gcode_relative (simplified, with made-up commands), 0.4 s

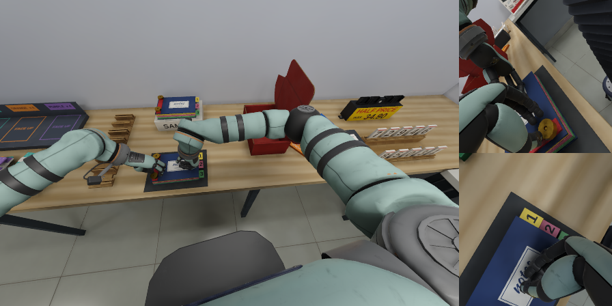R 462 64 52, 33 71 -62, -27 -56 -78, 4, tips 13 31 105, 18 48 105, 3 47 105. L 435 155 54, 1 0 -100, 4 100 0, 14, tips 3 -33 100, 18 -59 105, 3 -59 105. Base. Camera 138 -21 545, 54 -17 -82, -25 -97 3

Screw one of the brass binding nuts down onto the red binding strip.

T1 G91 G1 X-0.2 Y0.6 Z0.0 A0.0 B0.0 C0.0 S18.3
T2 G91 G1 X0.0 Y0.9 Z-0.3 A0.5 B0.0 C25.7 S36.1
T2 M100 (thumb) 3.0 -0.5 0.5
T2 M100 (index) 0.1 3.3 0.1
T2 M100 (middle) 0.0 0.6 0.1
